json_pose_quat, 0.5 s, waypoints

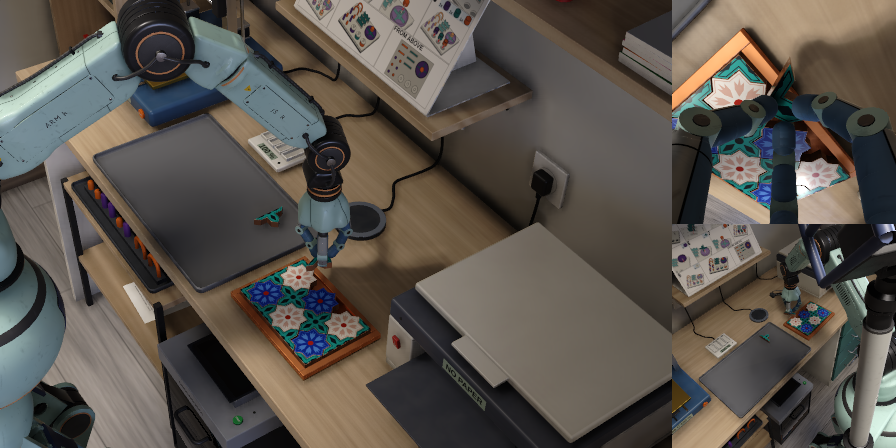R 515 -192 71, 0 0 -100, 40 -92 1, 13, tips 0 -14 147, 13 8 147, -12 7 147. Base. Camera -239 -1265 1372, 43 59 -68, 82 -57 3
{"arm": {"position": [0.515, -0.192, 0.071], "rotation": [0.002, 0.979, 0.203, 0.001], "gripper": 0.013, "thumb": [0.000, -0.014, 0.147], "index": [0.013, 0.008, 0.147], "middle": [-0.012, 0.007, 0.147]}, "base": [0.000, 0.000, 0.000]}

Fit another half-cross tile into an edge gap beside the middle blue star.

{"arm": {"position": [0.511, -0.239, 0.069], "rotation": [0.000, 0.956, -0.295, 0.003], "gripper": 0.000, "thumb": [0.000, -0.007, 0.144], "index": [0.006, 0.003, 0.142], "middle": [-0.006, 0.003, 0.143]}}
